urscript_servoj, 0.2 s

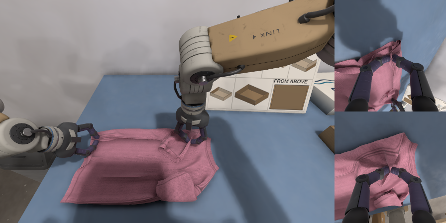R joints 122 -5 -119 88 -64 30 -68, 387 -76 834, -3 -8 -100, -35 -93 8, 0, tips 0 -9 143, 0 7 143. L joints 111 56 -113 141 -59 -31 -16, 396 247 824, 53 -21 -82, 84 -1 55, 0, tips 0 10 145, 0 -6 144. Torso joints 373. Base. Head 0 45. Camera 117 2 1244, 70 0 -71, 0 -100 0
servoj([2.1240, -0.0872, -2.0787, 1.5409, -1.1144, 0.5320, -1.1885]) # right
rq_move(255) # right
set_thumb([0.000, -0.009, 0.143]) # right
set_index([0.000, 0.007, 0.143]) # right
servoj([1.9349, 0.9716, -1.9703, 2.4595, -1.0231, -0.5438, -0.2841]) # left
rq_move(255) # left
set_thumb([0.000, 0.010, 0.145]) # left
set_index([0.000, -0.006, 0.144]) # left
set_torso([0.373])
set_base([0.000, 0.000, 0.0000])
set_head([0.0023, 0.7856])

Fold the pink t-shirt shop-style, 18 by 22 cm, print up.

servoj([2.1166, -0.0458, -2.0566, 1.6114, -1.0997, 0.4834, -1.1515]) # right
set_thumb([0.000, 0.015, 0.129]) # right
set_index([0.000, -0.027, 0.119]) # right
servoj([1.9271, 0.9713, -1.9733, 2.4643, -1.0208, -0.5550, -0.2837]) # left
set_thumb([0.000, -0.003, 0.139]) # left
set_index([0.000, 0.009, 0.137]) # left
